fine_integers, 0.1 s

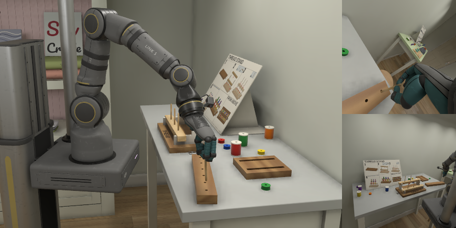R 427 -230 102, 0 0 -100, 51 -86 0, 0, tips 15 30 90, 16 45 92, 5 36 59. Base. Camera 455 -1139 465, -12 96 -26, 99 12 0
42735,-23025,10152,-30292,-8290,60,0,1481,3027,9045,1571,4537,9169,537,3641,5935,0,0,0

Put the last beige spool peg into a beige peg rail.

42060,-16778,13116,-29822,-10204,262,0,1489,3196,8977,1593,4383,9098,529,3635,5962,21,6,0
